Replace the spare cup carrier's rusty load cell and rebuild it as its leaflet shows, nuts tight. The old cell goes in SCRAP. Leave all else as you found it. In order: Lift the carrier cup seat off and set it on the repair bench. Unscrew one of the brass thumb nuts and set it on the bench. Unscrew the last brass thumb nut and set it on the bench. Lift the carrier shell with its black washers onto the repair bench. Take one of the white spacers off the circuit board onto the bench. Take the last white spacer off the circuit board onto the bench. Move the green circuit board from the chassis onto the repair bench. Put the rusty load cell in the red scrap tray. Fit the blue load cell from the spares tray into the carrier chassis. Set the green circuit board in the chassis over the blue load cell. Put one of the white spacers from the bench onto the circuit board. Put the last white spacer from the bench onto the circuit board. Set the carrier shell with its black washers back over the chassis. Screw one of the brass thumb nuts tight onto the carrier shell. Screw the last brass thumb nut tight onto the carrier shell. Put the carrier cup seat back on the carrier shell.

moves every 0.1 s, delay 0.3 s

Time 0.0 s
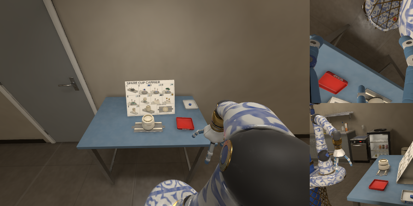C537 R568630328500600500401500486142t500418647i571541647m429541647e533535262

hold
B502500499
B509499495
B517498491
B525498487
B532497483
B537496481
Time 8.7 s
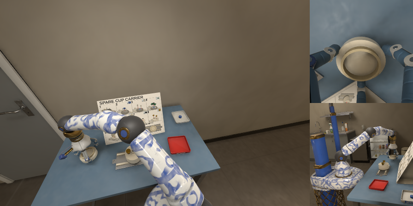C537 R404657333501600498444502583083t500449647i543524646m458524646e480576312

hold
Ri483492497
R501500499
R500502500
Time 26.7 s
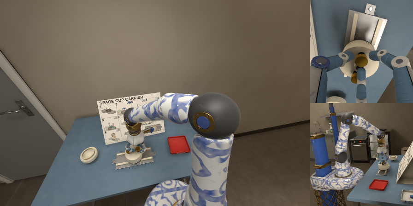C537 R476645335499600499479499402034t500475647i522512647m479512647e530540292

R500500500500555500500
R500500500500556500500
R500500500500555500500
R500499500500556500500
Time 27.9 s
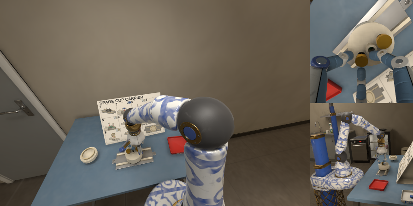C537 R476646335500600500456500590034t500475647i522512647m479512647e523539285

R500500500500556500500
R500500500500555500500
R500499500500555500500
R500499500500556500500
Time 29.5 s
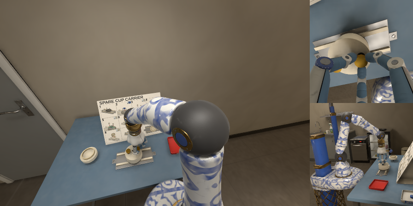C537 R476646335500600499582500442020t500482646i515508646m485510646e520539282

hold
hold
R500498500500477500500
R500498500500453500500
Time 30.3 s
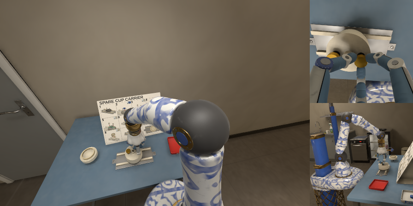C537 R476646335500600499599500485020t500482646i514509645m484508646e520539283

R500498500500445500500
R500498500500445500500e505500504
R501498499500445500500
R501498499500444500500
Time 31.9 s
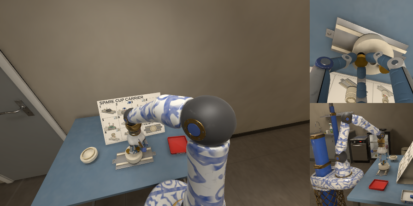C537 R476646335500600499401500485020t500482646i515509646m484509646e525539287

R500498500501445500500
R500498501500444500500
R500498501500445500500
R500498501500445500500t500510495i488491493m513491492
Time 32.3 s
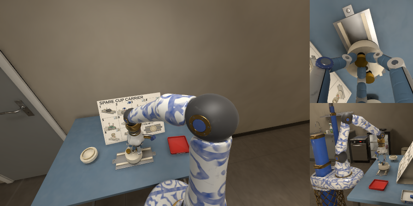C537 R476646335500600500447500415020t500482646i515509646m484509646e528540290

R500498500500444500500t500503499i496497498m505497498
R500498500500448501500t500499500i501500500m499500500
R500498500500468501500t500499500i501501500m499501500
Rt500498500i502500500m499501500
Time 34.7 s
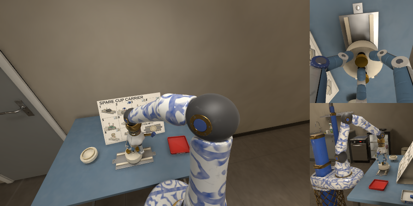C537 R476646335499600500449499414034t500475646i522512647m478513646e528540290

R500499500500555500500
R501499500500555500500
R500500500500556500500
R500500500500556500500
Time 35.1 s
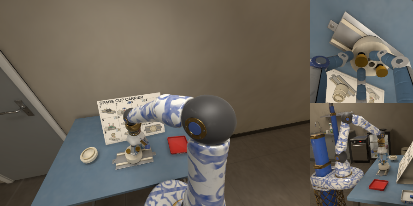C537 R476646335500600499402500482034t500475646i522512647m478513646e526539288

R500500500500556500500
R500500500500555500500
R500500500500556500500
R500500500500556500500
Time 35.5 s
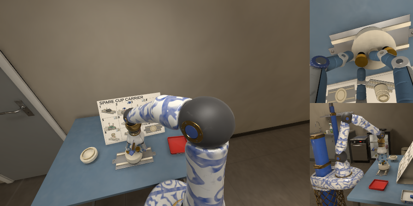C537 R476646335500600500422500563034t500475646i522512647m478513646e524539286

R500500500500555500500
R500500500500555500500
R500500500500556500500
R500500500500556500500
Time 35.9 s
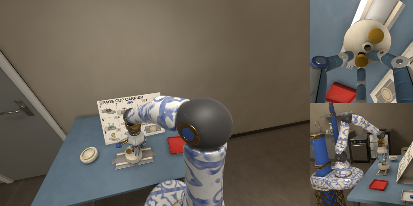C537 R476646335500600499487501599034t500475646i522512647m478513646e522539285

R500499500500555500500
R500499499500555500500
R500500499500556500500
R501500500500556500500
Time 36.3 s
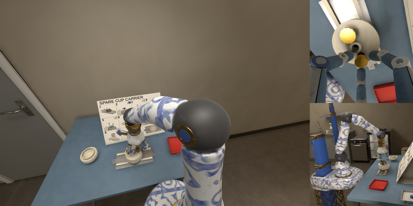C537 R476646335500600499574500567034t500475646i522512647m478513646e521539284

R501500500500556499500t500505500i495497500m505497500
R500500500500555499500t500511500i491495500m509495500
R499500500500543500500t500502499i496498499m503498499
R500500500500520500500t500506497i491495495m509495495
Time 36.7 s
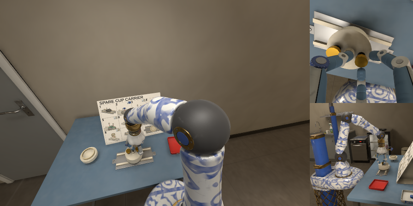C537 R476646335500600499599500488034t500475646i522512647m478513646e520539283

Rt500511494i484492491m514491492
Rt500514494i482490490m517490491
Rt500508497i489494495m511494495
R500499500501487500500
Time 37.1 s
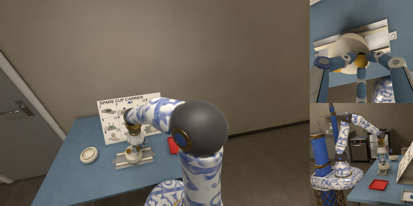C537 R476646335500600499581499442022t500481645i516509646m484509645e519539282

R500499500501464500500
R500499500500449500500
R500499500499445500500t500510496i487492493m512493494
R500499500500445500500t500511495i485491492m514492492
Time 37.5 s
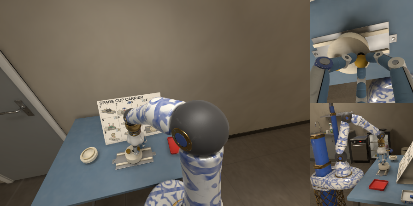C537 R476646335500600500590500455021t500481645i516509646m484509645e519539282

R500499500500444500500t500513494i484490491m516491491
R500499500500444500500t500512494
R500499500500445500500
R501499499500445501500e506500504
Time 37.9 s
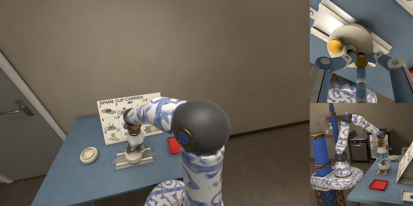C537 R476646335500600500593500538020t500482646i515509646m484509645e520539283

R501499500500444500500
R501499500500444500500
R500499500499445500500
R500499500500444500500
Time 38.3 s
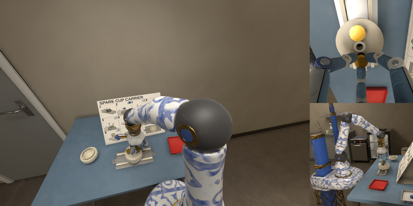C537 R476646335500600500532500595020t500482645i516508646m484509645e522539284

R500499500500444500500
R501499500500444500500
R501499500500444500500
R501499500500444500500
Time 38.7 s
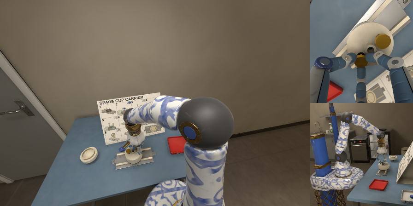C537 R476646335500600500459500591020t500482645i515508646m484509645e523539285

R501499500500445500500
R500499500500445500500
R500499500500444500500
R500499500500444500500
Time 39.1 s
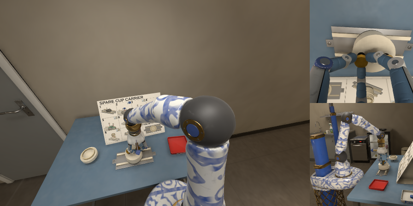C537 R476646335500600499404500527020t500482645i516508646m485509645e525539287

R500499500500444500500
R500499500500445500500e508502506
R500499500501444500500
R500499500501444500500
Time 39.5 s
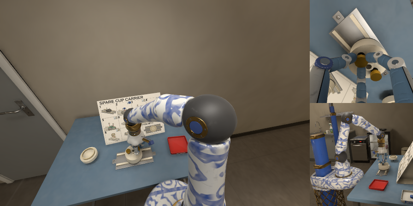C537 R476646335500600499423499437020t500482645i516508646m484509645e526539288

R500499500500445500500
R500499501500444500500t500506497i492495496m508496496
R500499500500444500500t500501500i499500500m501500500
R500499500500457500500t500499500i501500500m499500500
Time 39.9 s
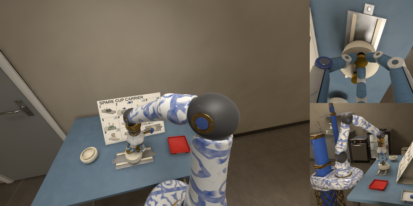C537 R476646335500600500498500400020t500482645i516508646m485509645e529540291

R500499500500481500500t500499500i501501500m499501500
Rt500498499i502500499m499501499
Rt500497500i502501500m498502500
Rt500497500i502501500
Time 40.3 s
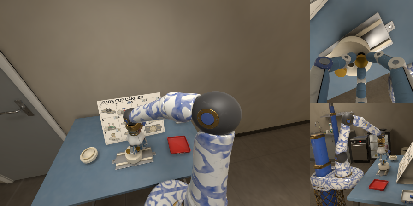C537 R476645335500600500563500422024t500480646i517510646m482509646e533541294

R500500500500501500500i503502500m498501500
R500500500500519500500m498501500
R500500500500542500500t500498501m498501501
R500500500500553501500i502501501m498501501
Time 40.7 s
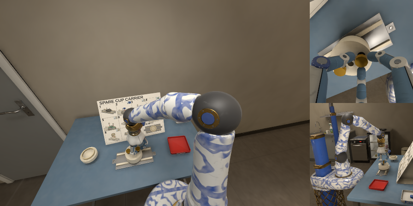C537 R476645335500600500563500423029t500477646i519511646m481511646e533541295

R500500500500555501500
R500500500500555500500
R500500500499555499500
R500500500499554500500
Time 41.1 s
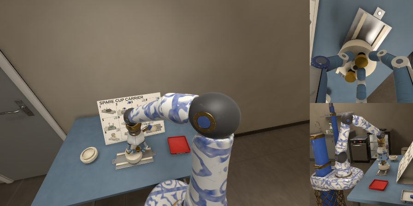C537 R476646335499600500505500400033t500475646i521512646m479512646e531540292

R500500500500555500500
R500499500500556500500
R500500500500556500500t500501500i498499500m501499500
R500500500500555500500t500507500i493496500m506497500
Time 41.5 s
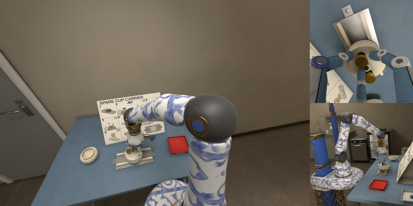C537 R476646335500600499428499430034t500475646i522512647m479512646e527540289

R500500500500553500500i494497500m505497500
R500500500500535500500t500505498i493496497m507496497
R500500500500514500500t500500499i497498500m502499500
Rt500503499i496498498m503498499
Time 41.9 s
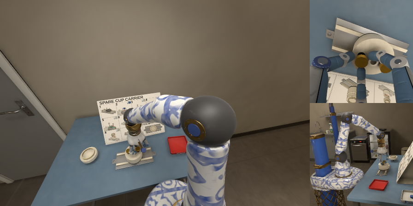C537 R476646335500600500400500509027t500479647i519511647m481511647e525539287

Rt500509497i489495495m510494496
R501499500500498500500t500515494i482491490m517490491
R500499500500481500500t500515493i480490489m518489489
R500499500500460500500
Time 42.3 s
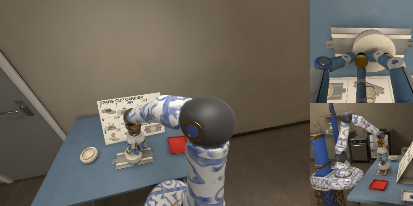C537 R476646335500600500405500531023t500480646i517509647m483510646e524539286

R500499501500450500500i482490489
R500499501500448500500
R500499500500448500500e507501506
R500499500500448500500
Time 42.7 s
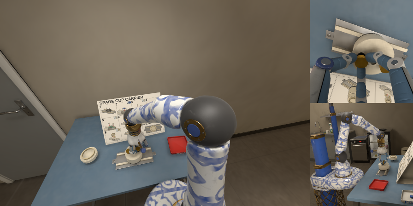C537 R476646335500600500400500490020t500482646i515509646m484509646e525539287

R500499500500448500500
R500499500500448500500
R500499500500447500500
R500499500500448500500
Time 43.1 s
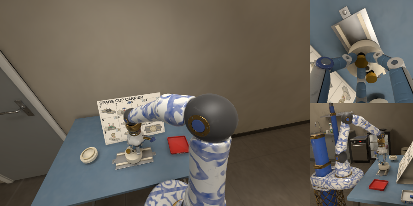C537 R476646335500600499438499422020t500482646i515509646m484509646e527540289

R500498500500447501500
R500497500500449501500
R500498500501467500500
R500499500500488500500
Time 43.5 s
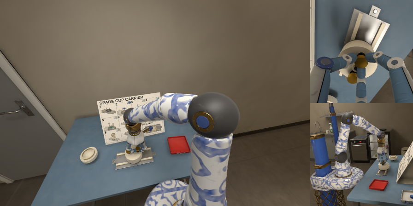C537 R476646335500600499514499401020t500482646i515508646m484509646e530540292

hold
R500500500500500500500
hold
R500498499
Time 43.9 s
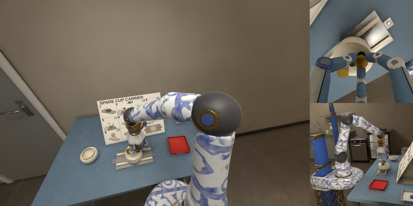C537 R476645335500600499552500415020t500482646i515508646m484509646e533541294

R501495500500502500500
R504491499500516500500
R509489498500535500500
R514494497500544500500
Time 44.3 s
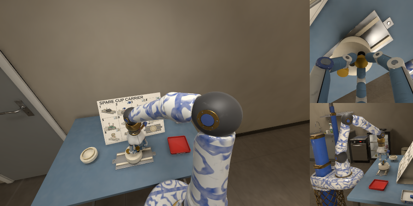C537 R476645335500600499552500415020t500482646i515508646m484509646e533541293

R517503497500546500500
R519509498499547500500
R519510497499546500500
R518510496500546499500
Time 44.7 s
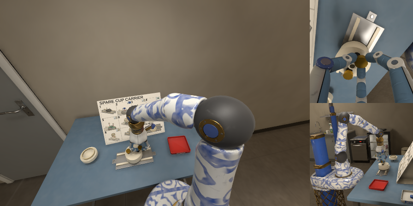C537 R479641334499600500510500401020t500482646i515508646m484509646e531538286

R518510496500546499500
R518511497500546500500
R518511498500546500500
R517511497500547500500
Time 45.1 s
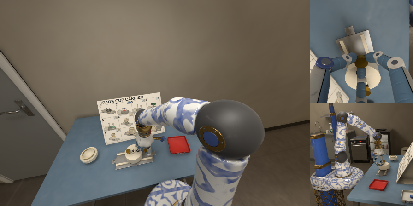C537 R489646333500600500434499425020t500482646i515508646m484509646e530537281

R517511497500546499500
R518511497500546499500
R518511497500546500500
R518512496500547500500
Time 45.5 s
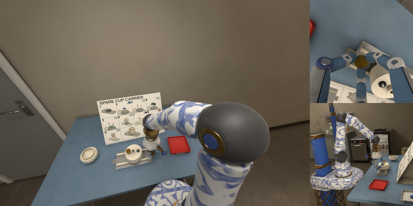C537 R497652331499600500401499487020t500482646i515508646m484509646e530537278

R517513497500547500500
R513514498500545500500
R509516498500544500500i483491490m518489489
R505515499500530500500
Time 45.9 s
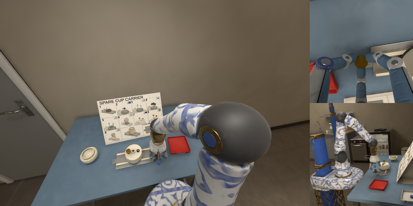C537 R504657330500600500412500548020t500482646i515508646m484509646e531537278

R501511500500511500500
R500506500
hold
hold
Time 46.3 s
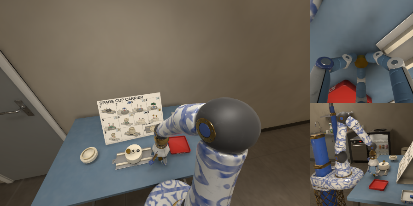C537 R508664329500600500456500590020t500482646i515508646m484509646e531538283

R500501500t500509496i489494495m511493494
Rt500501499i498499499m502499499
Rt500499500i501500500m499500500
Rt500498500i501501500m499501500
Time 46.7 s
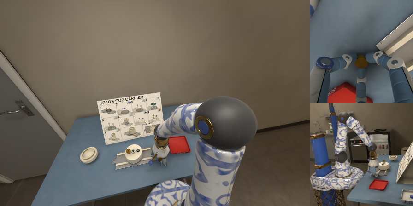C537 R508665329500600500457500590020t500482646i515508646m484509646e531538285

Rt500498500i501501500m499501500
Rt500498500i502501500m498501500
Rt500496500i505503500m496502500
hold
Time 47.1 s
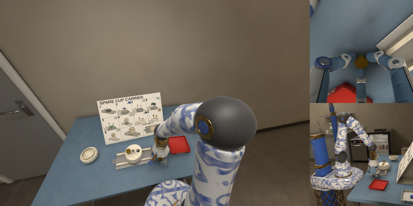C537 R508665329500600500457500590024t500480646i517509646m482510646e531538285

R500499500t500497500
R500493500m499501500
R500485500500502500500
R495477500500516500500
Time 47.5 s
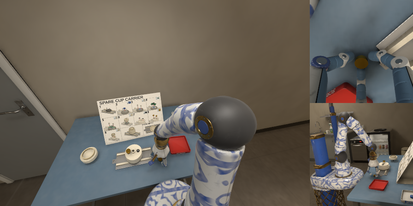C537 R508665329500600500457500590032t500476646i521512646m479512646e531538285

R487473501500534500500
R478475501499545500500
R471480502499548500500
R468483503500548500500
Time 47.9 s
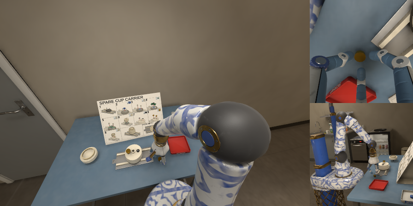C537 R506657330500600500473500596034t500475646i522512647m478512646e531537279

R468483503500548500500
R467483502500549500500
R466485502500549501500
R465489502500549501500
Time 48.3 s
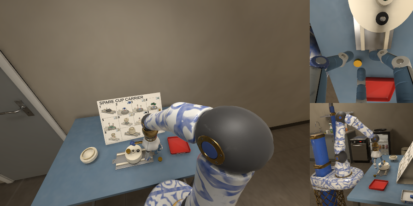C537 R495649330500600500537500593034t500475646i522512647m478512646e529536275

R465492503500549501500
R465495503500547501500
R466497502500545500500
R472499501500537500500e490506516
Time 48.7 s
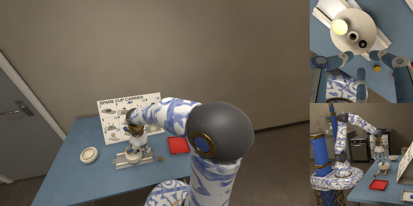C537 R478642331501600499594500534034t500475646i522512647m478512646e526537279

R479500501500528501500
R489499501500516501500
hold
hold
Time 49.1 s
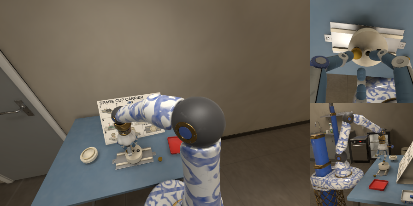C537 R465641332501600499596499473034t500475646i522512647m478512646e521540287

hold
R500505500
R500510500
R500511500
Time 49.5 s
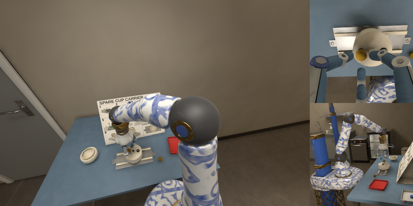C537 R463641332500600499593499464034t500475646i522512647m478512646e519540288

R500509500t500502500i498499500m502499500
R500505499t500507500i493496500m507496500
Ri494497500m505497500
R500500500501501500500t500504499i494497498m506497498
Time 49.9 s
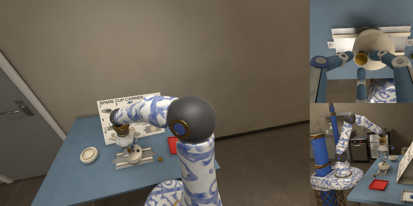C537 R463645332500600499594499465034t500475646i522512647m478512646e519541290

Rt500508496i488493494m511493494
R501500500500500500500t500513493i482490489m518490489
Rt500513494m517490490
R500499500m516491491
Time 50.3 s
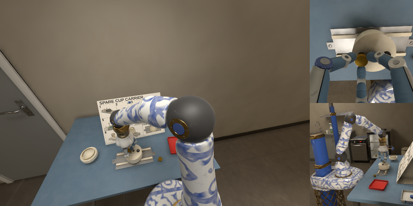C537 R463646332500600500593500464023t500480646i517510647m483510646e518541290

Ri484491491
hold
hold
R500498501
